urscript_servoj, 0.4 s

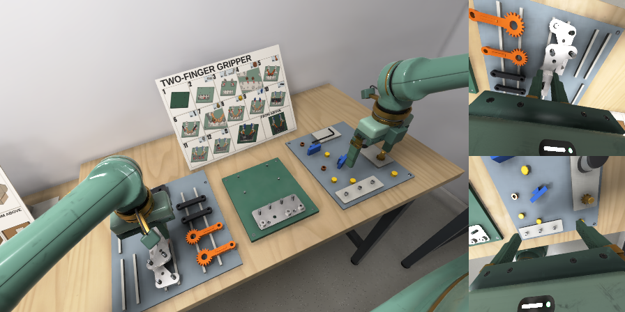R joints 122 60 -115 123 126 -95 90, 418 -266 101, 0 0 -100, -2 -100 -1, 110. L joints 101 61 -95 113 122 -105 83, 457 296 72, 0 0 -100, 2 100 0, 17. Torso joints 285. Base. Camera 161 178 556, 67 -20 -72, -39 -92 -10
servoj([2.1365, 1.0457, -2.0064, 2.1457, 2.1925, -1.6619, 1.5644]) # right
rq_move(0) # right
servoj([1.7621, 1.0698, -1.6581, 1.9681, 2.1279, -1.8245, 1.4523]) # left
rq_move(215) # left
set_torso([0.285])
set_base([0.000, 0.000, 0.0000])

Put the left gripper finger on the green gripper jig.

servoj([2.1323, 1.0460, -2.0069, 2.1452, 2.1884, -1.6583, 1.5623]) # right
servoj([1.7588, 0.7092, -1.6913, 1.7939, 2.0949, -1.7594, 1.6102]) # left
rq_move(254) # left
set_torso([0.287])
set_base([0.000, 0.000, 0.0002])
